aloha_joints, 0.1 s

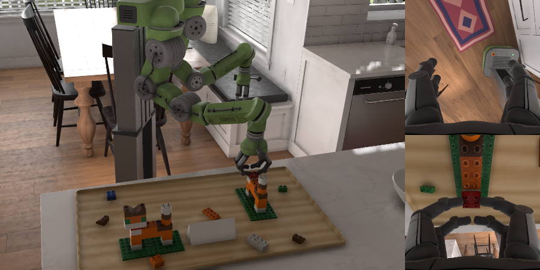R joints 23 -25 87 46 125 145 -106, 442 -339 100, -2 5 -100, -90 -44 -1, 25, tips 19 -22 131, 18 19 131, -18 9 127, -18 -10 127. L joints 40 -39 71 82 65 -153 114, 316 397 72, 0 0 -100, 0 -100 0, 126, tips 18 74 147, 18 -74 147, -18 -74 147, -18 74 147. Torso joints 812. Base. Camera 530 -1779 982, -17 87 -46, 98 20 3
[0.704, -0.672, 1.239, 1.437, 1.127, -2.674, 1.994, 1.00, 0.018, 0.074, 0.147, 0.018, -0.074, 0.147, -0.018, -0.074, 0.147, -0.018, 0.074, 0.147, 0.401, -0.431, 1.526, 0.811, 2.182, 2.524, -1.846, 0.20, 0.019, -0.022, 0.131, 0.018, 0.019, 0.131, -0.018, 0.009, 0.127, -0.018, -0.010, 0.127, 0.812, 0.000, 0.000, 0.000]

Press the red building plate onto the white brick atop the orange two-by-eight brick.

[0.702, -0.670, 1.238, 1.435, 1.125, -2.674, 1.994, 1.00, 0.018, 0.074, 0.147, 0.018, -0.074, 0.147, -0.018, -0.074, 0.147, -0.018, 0.074, 0.147, 0.401, -0.427, 1.499, 0.827, 2.200, 2.503, -1.831, 0.08, 0.019, -0.016, 0.128, 0.018, 0.009, 0.126, -0.018, 0.010, 0.127, -0.018, -0.010, 0.127, 0.812, 0.000, 0.000, 0.000]
